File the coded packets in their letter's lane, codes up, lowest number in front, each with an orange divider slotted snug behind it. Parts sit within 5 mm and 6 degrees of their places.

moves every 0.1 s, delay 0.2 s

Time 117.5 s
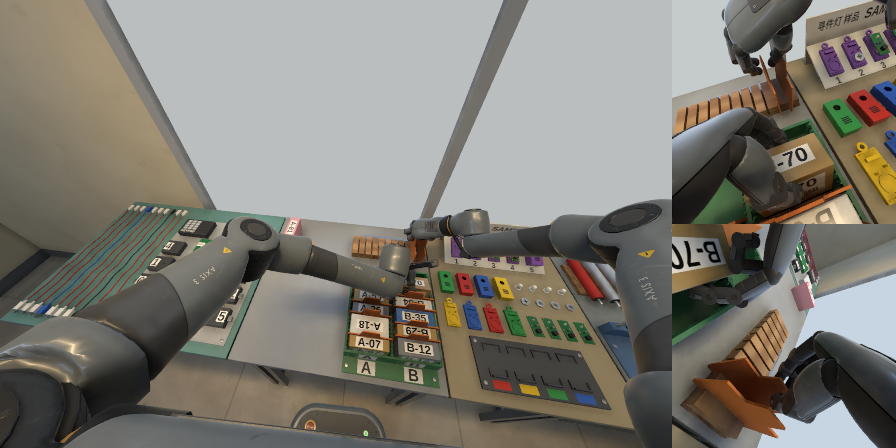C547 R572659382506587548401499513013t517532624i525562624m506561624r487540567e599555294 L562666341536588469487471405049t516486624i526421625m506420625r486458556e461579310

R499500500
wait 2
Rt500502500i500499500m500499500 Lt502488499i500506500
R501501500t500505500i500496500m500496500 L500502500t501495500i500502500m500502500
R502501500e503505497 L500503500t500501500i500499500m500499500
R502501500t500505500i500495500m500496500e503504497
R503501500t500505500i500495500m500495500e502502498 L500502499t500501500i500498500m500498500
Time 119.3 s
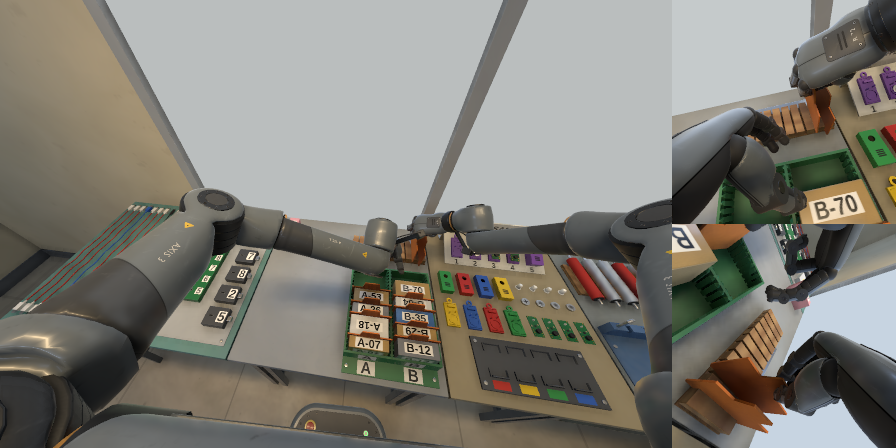C547 R570649382509587548402499520000t516541623i524554624m506554624r487540563e604548289 L544648354540589481509475404063t516493624i527414625m506414625r487460565e442566316

R469486492501525500500e517541477 L450499527504478504500e477498497
R474487490502526500500r500501497e508541483 L449501527503477505500e482499497
R475487487502527499500 L448502528503476504500e485500497
R479488482502527499500 L448502528503475505500e490500498
R484490478502527499500r500501499 L448503528502475505500e495501499
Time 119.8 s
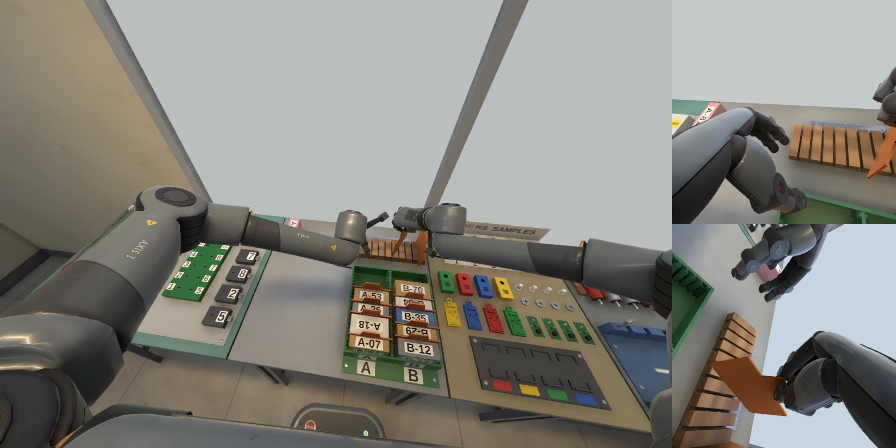C547 R554641377529587540421498562000t516541623i524555624m506554624r487541558e611565280 L515648370538593503550483415063t516493624i527414625m506414625r487460567e430566314

R493493474502526499500 L448503528502475505500e497502499
R501495472502526499500 L449504528502476506500e500504499
R507498472501526499500 L450506528501477506500e503505499
R512501472500526499500 L449507528501478505500e505506500
R516504471500526498500 L448509528500479504500e508508500
